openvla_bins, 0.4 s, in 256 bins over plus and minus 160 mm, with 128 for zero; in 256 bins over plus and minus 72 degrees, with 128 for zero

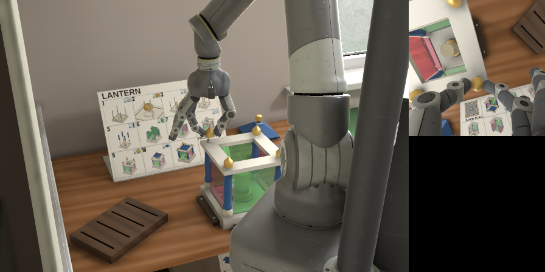R 15 -20 1345, 2 90 43, -100 2 0, 19, tips 0 -22 175, 30 100 175, 0 20 177, -30 94 176. Base. Camera 793, -1 -90 -44

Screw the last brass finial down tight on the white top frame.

126 132 129 128 128 128 6 128 128 128 128 128 128 128 128 128 128 128 128 128 128 128
